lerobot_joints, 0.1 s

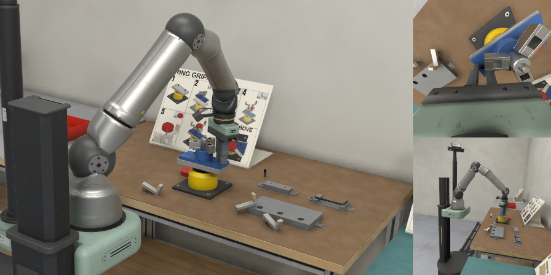R joints 31 35 32 102 -24 50 40, 552 -61 963, 0 0 -100, 47 88 0, 15. Torso joints 552. Base. Camera -1106 -1050 1691, 80 50 -32, 55 -84 4
{"j1.pos": 31.2, "j2.pos": 35.3, "j3.pos": 32.5, "j4.pos": 102.3, "j5.pos": -24.1, "j6.pos": 49.7, "j7.pos": 40.5, "grip.pos": 14, "t1.pos": 551.8, "forward.pos": 0.0, "left.pos": 0.0, "turn_left.pos": 0.0}

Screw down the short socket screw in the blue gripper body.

{"j1.pos": 34.3, "j2.pos": 36.5, "j3.pos": 36.9, "j4.pos": 102.3, "j5.pos": -27.7, "j6.pos": 50.7, "j7.pos": 21.8, "grip.pos": 14, "t1.pos": 551.8, "forward.pos": 0.0, "left.pos": 0.1, "turn_left.pos": 0.0}
